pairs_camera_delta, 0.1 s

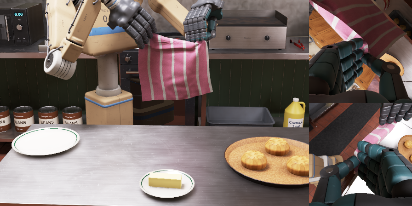R -38 -269 1713, 63 59 50, 51 16 -84, 0, tips 0 -17 180, 43 3 183, 14 3 183, -14 3 183, -43 3 183. L 176 -264 1703, -35 89 -28, 71 45 54, 0, tips 0 16 180, 43 -4 184, 14 -4 184, -14 -4 184, -43 -4 184. Camera 1592, -1 -94 -34

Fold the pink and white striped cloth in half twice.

R: position x=+1 y=+23 z=+8 rotation rx=+0.0 ry=+0.0 rz=+0.0 grip=+1 thumb thumb_x=+0 thumb_y=+22 thumb_z=-10 index index_x=+0 index_y=-10 index_z=-5 middle middle_x=+0 middle_y=-10 middle_z=-5 ring ring_x=+0 ring_y=-10 ring_z=-5 little little_x=+0 little_y=-10 little_z=-5 | L: position x=+0 y=+23 z=+8 thumb thumb_x=+0 thumb_y=-23 thumb_z=-11 index index_x=+0 index_y=+10 index_z=-5 middle middle_x=+0 middle_y=+10 middle_z=-5 ring ring_x=+0 ring_y=+10 ring_z=-5 little little_x=+0 little_y=+10 little_z=-5
